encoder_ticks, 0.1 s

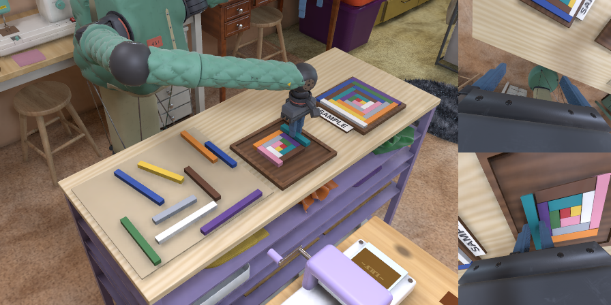R joints 114 26 -116 92 111 -74 69, 829 -53 48, 0 0 -100, -18 -98 0, 19. L joints 116 59 -86 114 113 -108 59, 630 303 290, 0 0 -100, 0 -100 0, 110. Torso joints 466. Camera 1384 -1063 983, -47 57 -67, 77 64 0
3342,2346,724,3100,3308,1203,2835,19,3366,2719,1075,3343,3338,819,2722,110,466

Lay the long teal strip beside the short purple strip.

3342,2347,715,3104,3306,1214,2835,17,3366,2720,1075,3344,3338,819,2721,110,467
